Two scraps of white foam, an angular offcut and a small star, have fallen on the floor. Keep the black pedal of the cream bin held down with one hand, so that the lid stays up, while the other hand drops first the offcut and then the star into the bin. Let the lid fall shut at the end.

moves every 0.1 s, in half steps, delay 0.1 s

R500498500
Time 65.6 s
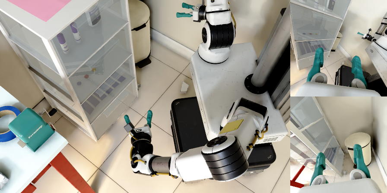C560 R526747511408514536538515591072e552664487 L479736366489517598598486513072e534668301

E490496
L502498499 E464488
L502498499 E431476
E404466
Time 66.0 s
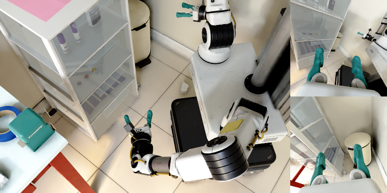C560 R526747511408514536538515591072e552664487 L479736366489517598598486513072e534668301

E392462
E400465
E426474
hold
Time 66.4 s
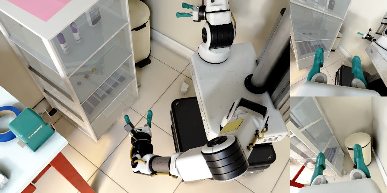C560 R526747511408514536538515591072e552664487 L479736366489517598598486513072e534668301

hold
hold
hold
hold
hold
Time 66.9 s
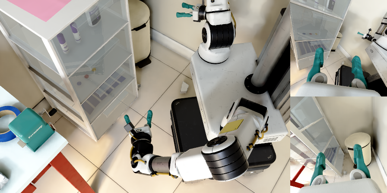C560 R526747511408514536538515591072e552664487 L479736366489517598598486513072e534668301

hold
R501502498 L501500498
R501506498e500508500 L501506498e500508500
R503516499e500516500 L500516500e500518500
R500524500e501526498 L500526500e500528500
R500532500e501534498 L500534500e500536500
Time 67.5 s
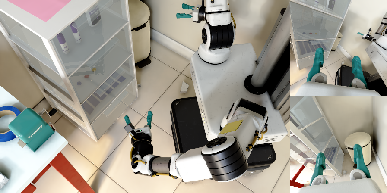C560 R526749511408514536538515591072e552665487 L479738366489517598598486513072e534670301

R500540500e500542500 L501540498e500542500
R501548498e500550504 L501548498e498548499
R500554500e499554509 L500552500e495550497
R500548500e501550506 L500548500e497548498
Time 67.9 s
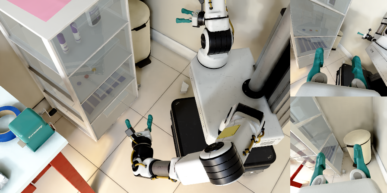C560 R526759511408514536538515591072e552677488 L479748366489517598598486513072e534681301

R500542500e500544500 L500542500e500544500
R501538498e499540497 L501540498e502542501
R501542498e500544500 L501542498e500544500
R500544500e501544503 L500544500e500544500
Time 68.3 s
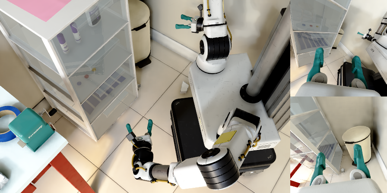C560 R526767511408514536538515591072e552684488 L479756366489517598598486513072e534688300

R500542500e500544500 L500542500e499542502
R500542500e500544500 L500542500e499544502
R501540498e500542500 L501540498e500542500
R503540499e500542500 L501540498e500542500
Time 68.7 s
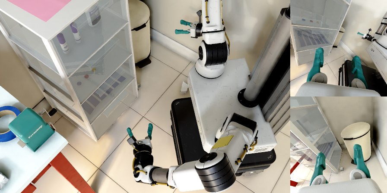C560 R526776511408514536538515591072e552693488 L478765366489517598598486513072e533697301

R502538501e499540497 L500538500e502540501
R500542500e500544500 L500542500e500544500
R500542500e500542500 L500542500e500544500
R500542500e500544500 L501544498e500544500
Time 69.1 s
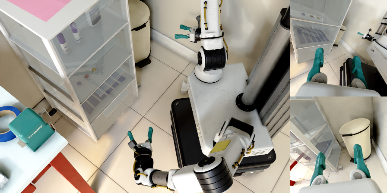C560 R526785511408514536538515591072e552702488 L478774366489517598598486513072e534706301

R500540500e499542497 L502542501e502542501
R501542498e501544498 L502542501e500544500
R501542498e500544500 L500542500e500544500
R500542500e500544500 L501542498e500544500
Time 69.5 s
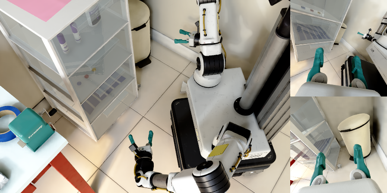C560 R526794511408514536538515591072e552711488 L479783366489517598598486513072e534715301

R500544500e499546502 L501544498e500544500
R500542500e500544500 L500542500e500544500
R500542500e500544500 L500542500e500544500
R500542500e500542500 L500542500e500544500
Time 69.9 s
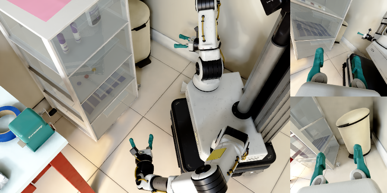C560 R526803511408514536538515591072e552720488 L479792366489517598598486513072e534724300

R501542498e500544500 L501542498e500542500
R501540498e500542500 L500542500e499542502
R500536500e499538497 L500538500e502540501
R500532500e500534493 L500532500e505536503
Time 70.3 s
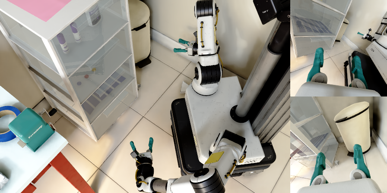C560 R526812511408514536538515591072e552729488 L479801366489517598598486513072e533733301

R500524500e501526491 L501522498e505528503
R500514500e500514496 L500514500e503516502
R502504501
hold
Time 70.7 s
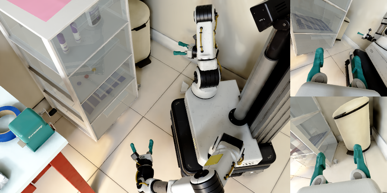C560 R526817511408514536538515591072e552734487 L478807366489517598598486513072e534739301

hold
hold
R488510500494496494500
R477522499490492486500
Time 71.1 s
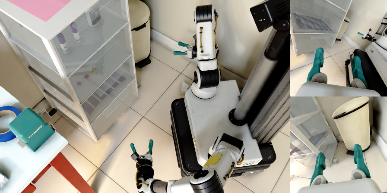C560 R525818511408516535537516591072e552734487 L478807366489517598598486513072e534739301

R462532499486488481500
R452540500482484476500
R446548498482482472500
R443552496482482469500
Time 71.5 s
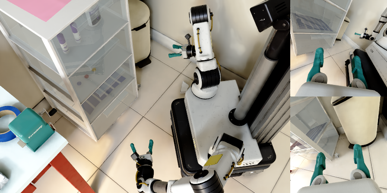C560 R517825511408531524531521593072e547733486 L478807366489517598598486513072e534739301

R438558496485482469500
R431562496488482466500
R426566493493482467500
R422570488499480468500
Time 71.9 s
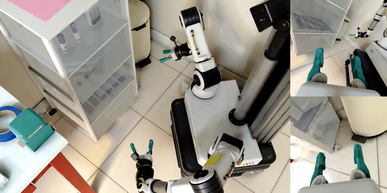C560 R504837511415552508524524594072e536735485 L478807366489517598598486514072e534739301

R422572485504480472500
R421572482509480475500
R421572478512480477500e445540493
R425574473515478481500
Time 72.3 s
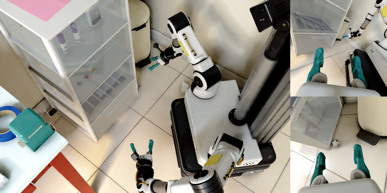C560 R487853507426567498513517598072e524742483 L478807366489517598598486514072e534739301

R429574466515476484500
R434576462516472486500
R442578460514470490500
R456576462510470495500
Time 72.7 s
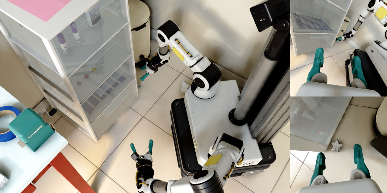C560 R472871500436576491494506600072e510757481 L478807366489518598598486514072e534739301

R470564469510476499500
R485546479511482502500
R493524488
hold
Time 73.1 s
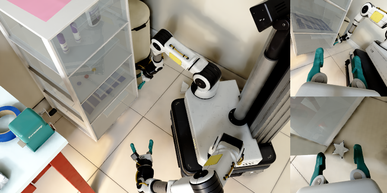C560 R467881495437577487480501598072e506765480 L478807366489517598598486514072e534739301

hold
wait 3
R502496501
hold
hold
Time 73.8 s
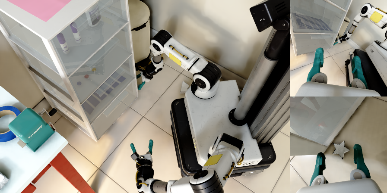C560 R467881495437577487480500598072e506766480 L478807366489517598598486513072e534739301

hold
R500508504
R498518506
R495526504e503528509
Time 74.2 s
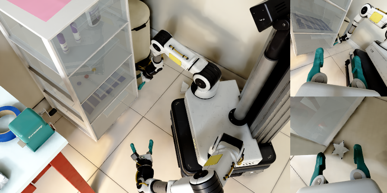C560 R467883495437577487480500598072e505767480 L478807366489517598598486513072e534739301

R492528502
R491526499
R492524497
R497514498
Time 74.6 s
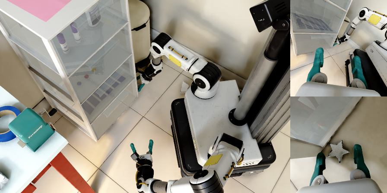C560 R466889495437577487480500598072e506773481 L478807366489517598598486513072e534739301

hold
R500498500
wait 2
R500498500500498500485
hold
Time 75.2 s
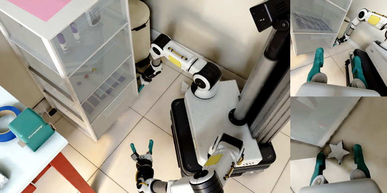C560 R465890495437577487480500598072e505775481 L478807366489517598598486513072e534739301

hold
hold
hold
hold
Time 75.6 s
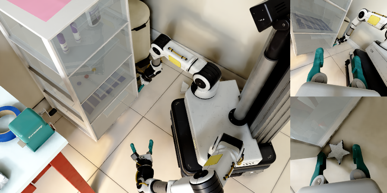C560 R465890495437577487480500598058e505775481 L478807366489517598598486513072e534739301

hold
hold
R513490509498508499500
R529482518495514497500
R542474527491520496500
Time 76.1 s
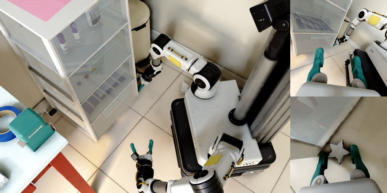C560 R466890496437577488482501598057e506774481 L478807366489517598598486513072e534739301

R548472529491526496500
R553472529492530495500
R555474529492530495500
R550478523492528497500e525474516
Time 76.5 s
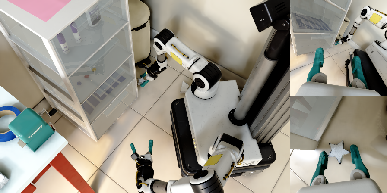C560 R477884502439579495502508600057e510766485 L478807366489517598598486513072e534739301

R540482516494524498500
R522490510
hold
R500498500500500500500
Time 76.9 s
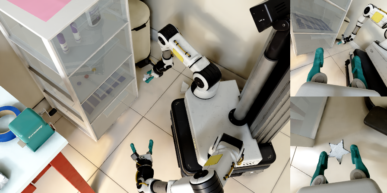C560 R484881505439579500515511598057e513764486 L478807366489517598598486513072e534739301

hold
R500498500
hold
R509496504500506500500
R527490510498518499500
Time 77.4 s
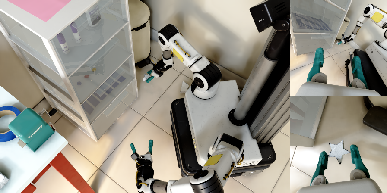C560 R484881505439579500515511598057e513764486 L478807366489517598598486513072e534739301

R543484514497528498500
R554482516497534498500
R560484515497538498500
R561486513497538498500
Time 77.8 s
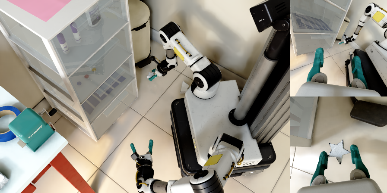C560 R492879508441580509532513594057e516760487 L478807366489517598598486513072e534739301

R562488511497538498500
R560488510498538499500e504492500
R561490509500540500500e498496496
R559492505501538498500e500498500
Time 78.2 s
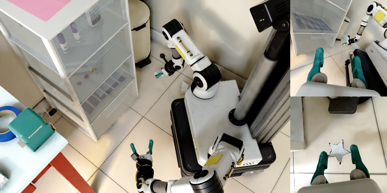C560 R506876510447581525560514579057e518757488 L478807366489517598598486513072e534739301

R563494502501538498500e497500498
R562494500501538498500e487506494
R564498496502538497500
R565498495504538498500
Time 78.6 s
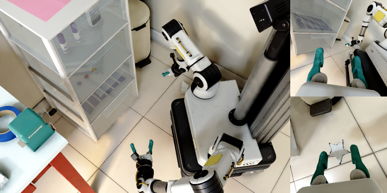C560 R517875511456582537577513563057e517758487 L478807366489517598598486513072e534739301

R569500492504540498500
R570502491504538498500
R573506487505538496500e514522516
R575508484506538494500e515526517
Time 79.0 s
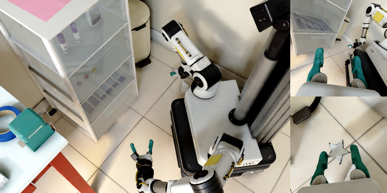C560 R531875509469581549591511540057e518760489 L478807366489517598598486513072e534739301

R577512481506538494500e519536519
R579516477506538494500
R581524474506538494500
R582530470506538494500e526560522
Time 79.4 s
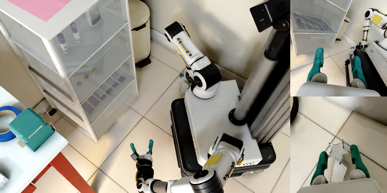C560 R547878505487580559599506514057e521767493 L478807366489517598598486513072e534739301

R577536469507536493500e531564522
R573540469505534492500
R558538473503528495500
R542530479502520497500
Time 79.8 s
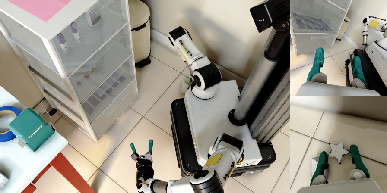C560 R563885499506577563599502488057e527780497 L478807366489517598598486513072e534739301

R525520487501512498515
R510508495499506497500
hold
hold
